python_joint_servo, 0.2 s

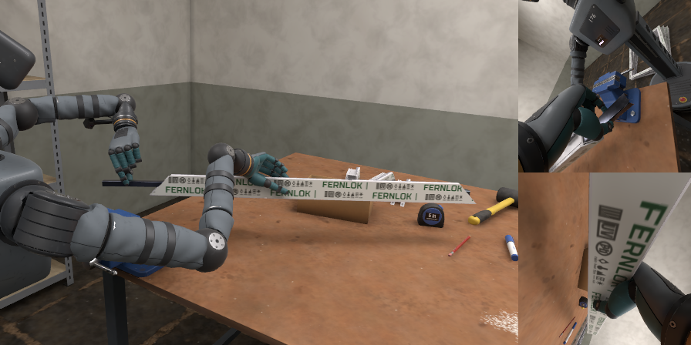R joints 62 29 -38 84 13 -70 -32, 664 -253 148, 54 -69 -49, 77 63 -3, 38, tips 15 17 124, 19 69 125, 3 70 125, -13 60 121, -28 65 110. L joints 110 28 -108 61 -22 98 63, 437 75 159, 1 -32 -95, 83 53 -17, 9, tips 15 -30 124, 15 -64 125, 7 -45 62, -11 -43 56, -22 -42 51. Torso joints 600. Camera -286 -763 526, 81 50 -30, 53 -85 4
right.servo_j([1.084, 0.499, -0.661, 1.467, 0.230, -1.215, -0.564])
right.gripper.move(0.038)
right.move_thumb(0.015, 0.017, 0.124)
right.move_index(0.019, 0.069, 0.125)
right.move_middle(0.003, 0.070, 0.125)
right.move_ring(-0.013, 0.060, 0.121)
right.move_little(-0.028, 0.065, 0.110)
left.servo_j([1.924, 0.485, -1.889, 1.064, -0.383, 1.716, 1.106])
left.gripper.move(0.009)
left.move_thumb(0.015, -0.030, 0.124)
left.move_index(0.015, -0.064, 0.125)
left.move_middle(0.007, -0.045, 0.062)
left.move_ring(-0.011, -0.043, 0.056)
left.move_little(-0.022, -0.042, 0.051)
torso.move(0.600)

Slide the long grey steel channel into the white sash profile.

right.servo_j([1.080, 0.500, -0.667, 1.476, 0.211, -1.212, -0.564])
right.gripper.move(0.023)
right.move_thumb(0.013, 0.060, 0.109)
right.move_index(0.020, 0.043, 0.115)
right.move_middle(0.004, 0.053, 0.118)
right.move_ring(-0.013, 0.062, 0.122)
right.move_little(-0.027, 0.065, 0.110)
left.servo_j([1.914, 0.445, -1.883, 1.014, -0.380, 1.725, 1.105])
left.gripper.move(0.000)
left.move_thumb(0.017, -0.050, 0.117)
left.move_index(0.018, -0.045, 0.118)
left.move_middle(0.007, -0.044, 0.063)
left.move_little(-0.021, -0.041, 0.052)
